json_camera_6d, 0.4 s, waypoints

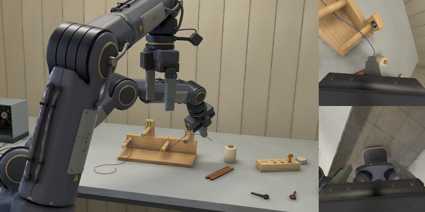R 0 -14 892, -3 98 22, 38 21 -90, 110. L 171 106 1450, 24 68 69, 73 -59 33, 0. Camera 1347, 2 -98 -22
{"right": {"position": [0.000, -0.014, 0.892], "rotation": [0.926, -0.059, 0.373, 0.376, 0.211, -0.902], "gripper": 0.110}, "left": {"position": [0.171, 0.106, 1.450], "rotation": [-0.634, -0.425, 0.646, 0.734, -0.595, 0.329], "gripper": 0.000}}

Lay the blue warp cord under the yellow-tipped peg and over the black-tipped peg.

{"right": {"position": [0.000, -0.014, 0.892], "rotation": [0.926, -0.060, 0.372, 0.376, 0.212, -0.902], "gripper": 0.110}, "left": {"position": [0.166, 0.152, 1.460], "rotation": [-0.691, -0.380, 0.616, 0.682, -0.626, 0.379], "gripper": 0.000}}
